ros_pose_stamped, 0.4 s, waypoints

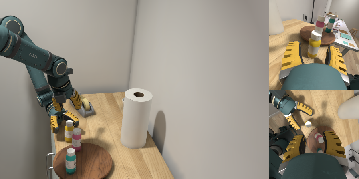R 508 81 1092, 27 17 -95, 93 -30 21, 48. L 506 136 959, 35 -92 -18, -93 -36 0, 64. Camera 391 -936 1725, 30 83 -47, 95 -29 10
right_pose: {position: {x: 0.5075, y: 0.0805, z: 1.0922}, orientation: {x: 0.790, y: 0.591, z: 0.162, w: 0.013}}
right_gripper: {position: 0.0476}
left_pose: {position: {x: 0.5056, y: 0.1356, z: 0.9586}, orientation: {x: 0.633, y: -0.433, z: 0.529, w: 0.364}}
left_gripper: {position: 0.0641}

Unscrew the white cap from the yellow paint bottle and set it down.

right_pose: {position: {x: 0.5138, y: 0.1110, z: 1.0566}, orientation: {x: 0.739, y: 0.672, z: 0.048, w: 0.008}}
right_gripper: {position: 0.0470}
left_pose: {position: {x: 0.5156, y: 0.1111, z: 0.9526}, orientation: {x: 0.634, y: -0.433, z: 0.530, w: 0.361}}
left_gripper: {position: 0.0242}
